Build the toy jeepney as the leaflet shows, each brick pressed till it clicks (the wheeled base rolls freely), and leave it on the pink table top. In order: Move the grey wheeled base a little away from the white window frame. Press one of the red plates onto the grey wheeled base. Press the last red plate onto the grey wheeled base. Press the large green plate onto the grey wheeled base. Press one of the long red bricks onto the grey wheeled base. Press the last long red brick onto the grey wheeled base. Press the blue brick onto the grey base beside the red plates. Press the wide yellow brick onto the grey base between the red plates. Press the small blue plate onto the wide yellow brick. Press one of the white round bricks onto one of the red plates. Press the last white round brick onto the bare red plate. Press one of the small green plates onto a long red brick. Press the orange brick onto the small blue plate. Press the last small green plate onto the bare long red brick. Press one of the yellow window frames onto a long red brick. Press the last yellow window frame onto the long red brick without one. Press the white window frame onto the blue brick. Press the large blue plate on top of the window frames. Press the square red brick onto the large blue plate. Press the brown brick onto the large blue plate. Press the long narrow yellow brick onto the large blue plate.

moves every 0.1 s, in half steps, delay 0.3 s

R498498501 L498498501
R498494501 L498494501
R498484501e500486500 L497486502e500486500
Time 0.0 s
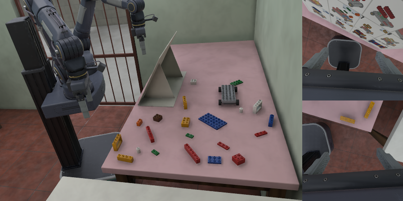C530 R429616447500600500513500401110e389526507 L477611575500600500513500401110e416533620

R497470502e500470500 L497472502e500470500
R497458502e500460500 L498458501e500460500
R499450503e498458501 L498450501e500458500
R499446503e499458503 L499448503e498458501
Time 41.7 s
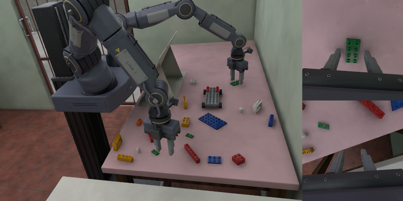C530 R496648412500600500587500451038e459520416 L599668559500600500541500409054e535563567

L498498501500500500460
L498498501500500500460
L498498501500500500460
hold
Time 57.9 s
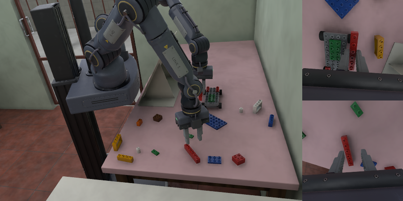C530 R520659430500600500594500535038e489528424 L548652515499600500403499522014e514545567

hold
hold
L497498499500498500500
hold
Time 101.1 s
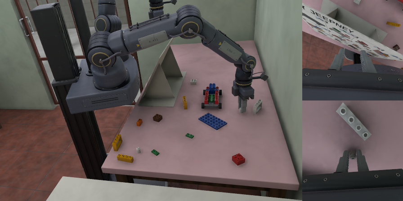C530 R585666490500600500513500401015e528556474 L503593572500600500510500401036e445492605

hold
R498482501
R497464506
R490446526499506498500
R481434552500512500500
R470438581500518500500e485448538
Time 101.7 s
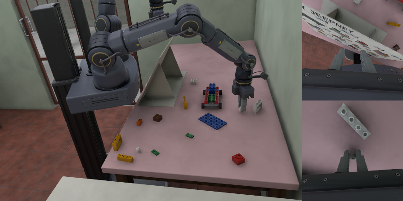C530 R585663490500600500513500401014e528553474 L503593572500600500510500401036e445492605

R463456601500524500500
R460470612500526500500
R459478615500526500500
R458488613501526502500
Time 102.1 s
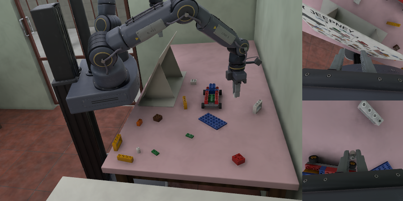C530 R579651507500600500499500400014e524541482 L503593572500600500510500401036e445492605

R464496598501522502500
R474506568500516500500
R484512541
R494508517502504499500
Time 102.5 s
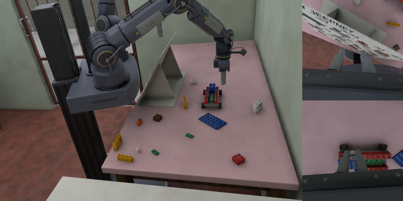C530 R570648533500600500479500402014e521538498 L503593572500600500510500401036e445492605

hold
hold
hold
hold
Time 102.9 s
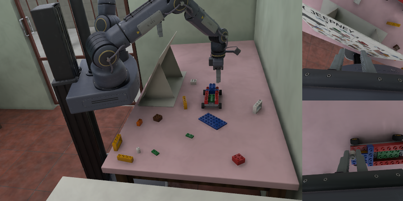C530 R569650536500600500476500403014e521539502 L503593572500600500510500401036e445492605

R498498497
hold
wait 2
R497502499
R497506499
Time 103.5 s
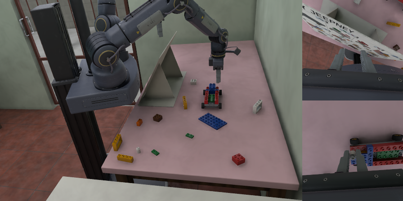C530 R569650536500600500476500403014e521539502 L503593572500600500510500401036e445492605

R499508498
R499510498
R497512499
R496512500
R496510500
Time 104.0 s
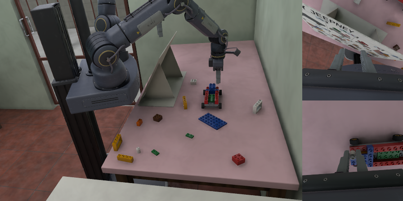C530 R569651536500600500476500403014e521540502 L503593572500600500510500401036e445492605

R496510500
R497510499
R497506499
R497504499
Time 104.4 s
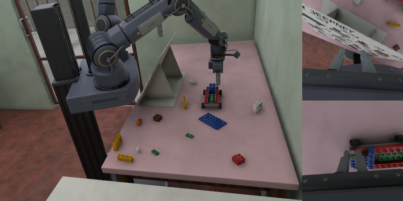C530 R568654536500600500476500403014e521542503 L503593572500600500510500401036e445492605

R497504499
R499506498
R499506498
R499508498
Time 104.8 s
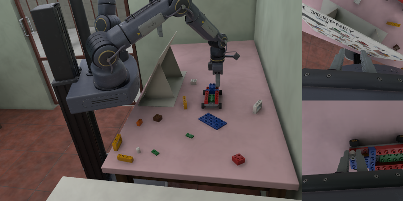C530 R568656536500600500476500403014e522543503 L503593572500600500510500401036e445492605

R499510498
hold
hold
hold
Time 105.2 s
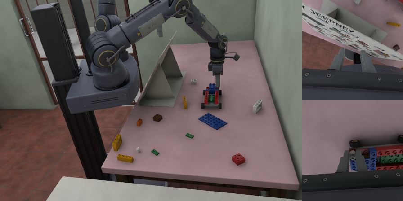C530 R568657536500600500476500403014e522544504 L502593572500600500510500401036e445492605

R499504498
R499500498499500498510
R499498498499500498509
hold
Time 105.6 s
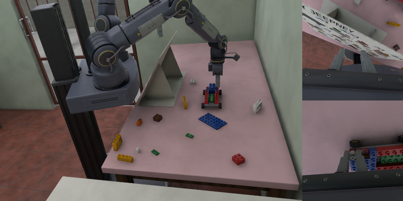C530 R568657536500600500476500403014e522544504 L503593572500600500510500401036e445492605

hold
R497496499
R497484499
R495472496
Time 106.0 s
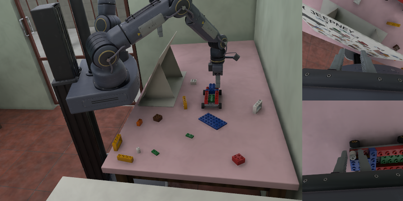C530 R568657536500600500476500403023e522543504 L503593572500600500510500401036e445492605

R491466480
R484468456
R475474422
R466484400501500502514
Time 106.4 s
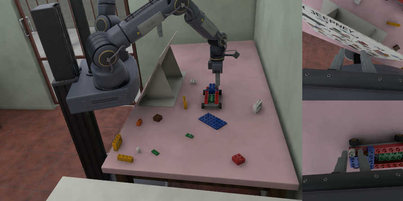C530 R567652534500600500476500403023e521539502 L503593572500600500510500401036e445492605

R463490390
R463494385
R461496382
R459498383e484476422
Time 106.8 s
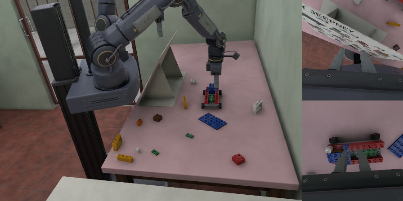C530 R561648515500600500476500403023e518529489 L503593572500600500510500401036e445492605

R459498383e481480421
R462498388e478484428
R464498396e476488433
R470498409e478492441
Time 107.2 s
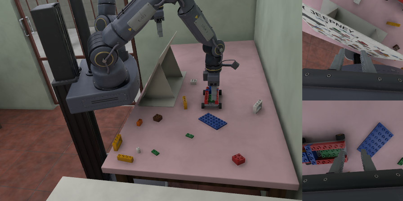C530 R552648486500600500476500403037e514523472 L503593572500600500510500401036e445492605

R477498435e484496459
R485498460
R492498482
hold
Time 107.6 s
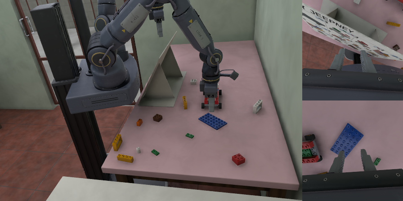C530 R546648468500600500476500403037e509521459 L503593572500600500510500401036e445492605

hold
hold
hold
hold
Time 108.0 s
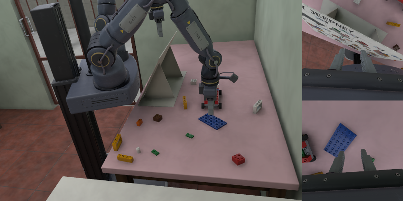C530 R546648467500600500476500403037e508521458 L503593572500600500510500401036e445492605

R499500503
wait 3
B500502497
B499509487
B497519472
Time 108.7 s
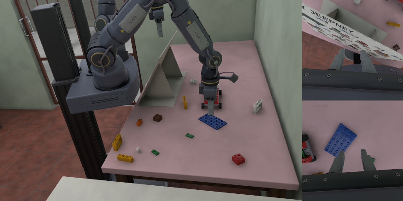C530 R546648467500600500476500403037e508521458 L503593572500600500510500401036e445492605

B496529457
B496537446
B495543437
B495546432
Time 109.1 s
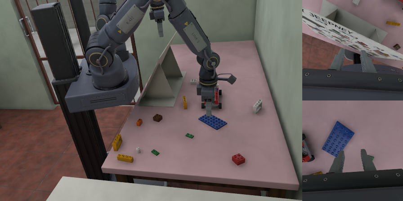C530 R539648465500600500469500405037e501521459 L504593573500600500502500400036e449492611

B495548430
B495549428
B495546433
B496539443
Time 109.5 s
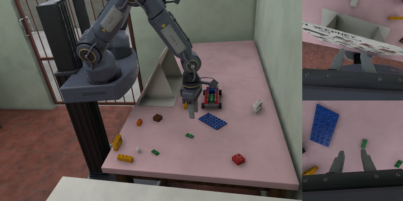C530 R520648463500600500450500413037e482521465 L508593576500600500482500402036e461492624

B497533451
B497524463
B498514479
hold
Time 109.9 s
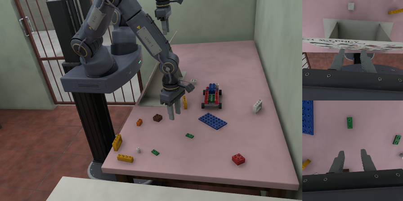C530 R505648465500600500436500423037e466521474 L512593579500600500466500406036e475492633

hold
hold
hold
hold
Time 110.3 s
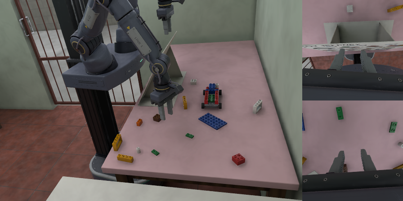C530 R500648466500600500432500427037e463521476 L513593579500600500461500408036e478492635

R486502492500496500500
R470506480500492500500
R446512461500486500500
R424516446500480500500
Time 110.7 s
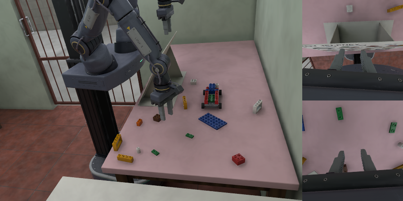C530 R499648465500600500433500426037e462521475 L513593579500600500461500408036e478492635

R407522433500476500500
R401526430500474500500
R407528433499474498500
R418530440497476499500
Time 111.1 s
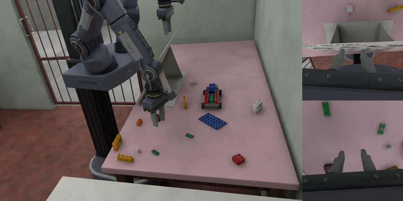C530 R487651456500600500442500418037e452523467 L513593579500600500461500408036e478492635

R442528459498484501500
R468520479500492500500
R486510492
hold
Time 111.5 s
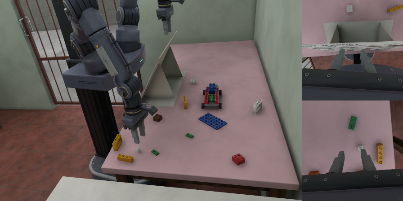C530 R468658442500600500458500409037e441528458 L513593579500600500461500408036e478492635

hold
R499498503
hold
R504500503
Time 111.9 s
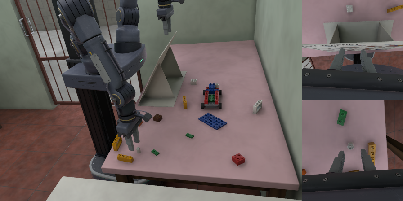C530 R465660440500600500460500408037e439529457 L513593579500600500461500408036e478492635

R509502504
R509514504
R506526503
R503526501
R500518500
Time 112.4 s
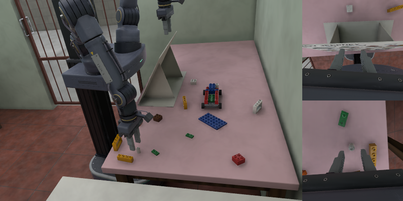C530 R467663440500600500460500408037e441531456 L513593579500600500461500408036e478492635

R497510502
hold
hold
R499498503500500500463
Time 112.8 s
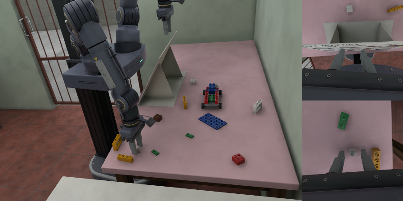C530 R467666440500600500460500408037e443535455 L513593579500600500461500408036e478492635

hold
hold
hold
hold
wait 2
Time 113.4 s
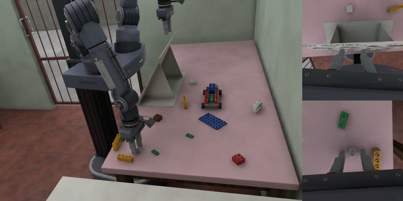C530 R467667440500600500460500408015e443535455 L513593579500600500461500408036e478492635

hold
R501482502
R503466505
R517452522500498500500
R536444544
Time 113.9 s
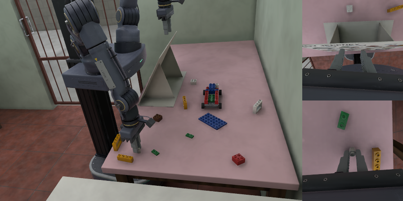C530 R467666440500600500460500408014e443533455 L513593579500600500461500408036e478492635

R555450565500498500500
R572462583500496500500
R579474591500496500500
R580484593501496502500e563488547
